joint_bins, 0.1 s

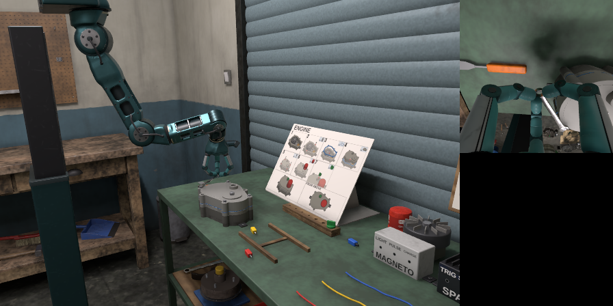R joints 21 16 87 41 -98 104, 466 -68 92, -4 3 -100, -45 -89 -1, 9, tips 0 -10 135, 17 10 136, -8 4 137. Torso joints 833. Base. Camera -109 -1333 520, 44 87 -24, 89 -46 -5

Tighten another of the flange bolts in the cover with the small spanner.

131 129 126 126 135 136 0 128 128 128 128 128 128 128 128 128 128 128 128 128
